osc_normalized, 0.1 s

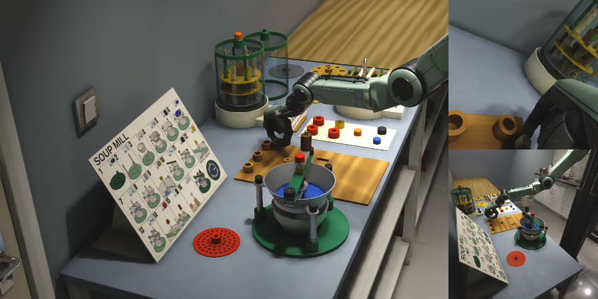R 776 -209 22, 4 -2 -100, 86 -50 4, 4, tips 22 38 128, 24 70 130, 8 52 83, -14 49 74. Base. Camera -66 1457 1059, 46 -74 -49, -87 -50 -6

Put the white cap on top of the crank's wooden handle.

[-0.033, 0.042, 0.061, 0.000, 0.000, 0.000, 0.99, 0.000, 0.000, 0.000, 0.000, 0.000, 0.000, 0.000, 0.000, -0.009, 0.000, 0.003, -0.007, 0.000, 0.000, 0.000]
